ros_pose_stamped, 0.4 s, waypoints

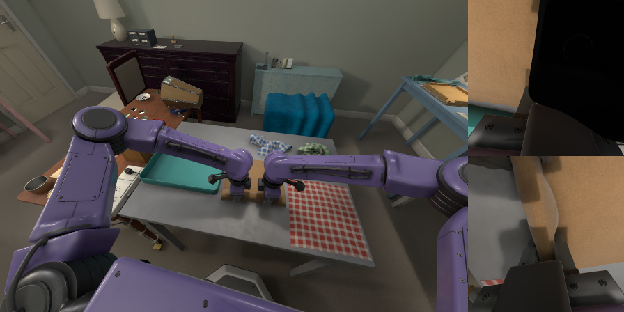R 433 -42 17, 0 0 -100, 99 14 0, 28. L 417 74 18, 1 0 -100, -99 -14 -1, 28. Base. Camera 125 18 591, 65 15 -75, 23 -97 0
right_pose: {position: {x: 0.4330, y: -0.0422, z: 0.0171}, orientation: {x: 0.655, y: 0.756, z: 0.000, w: 0.001}}
right_gripper: {position: 0.0284}
left_pose: {position: {x: 0.4165, y: 0.0741, z: 0.0178}, orientation: {x: -0.756, y: 0.655, z: -0.002, w: 0.002}}
left_gripper: {position: 0.0278}
base: {forward: 0.0000, left: 0.0000, turn_left: 0.000}

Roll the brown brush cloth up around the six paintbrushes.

right_pose: {position: {x: 0.4346, y: -0.0421, z: 0.0156}, orientation: {x: 0.656, y: 0.755, z: 0.000, w: 0.001}}
right_gripper: {position: 0.0267}
left_pose: {position: {x: 0.4175, y: 0.0743, z: 0.0164}, orientation: {x: -0.755, y: 0.655, z: 0.000, w: 0.001}}
left_gripper: {position: 0.0257}
base: {forward: 0.0001, left: 0.0000, turn_left: 0.000}
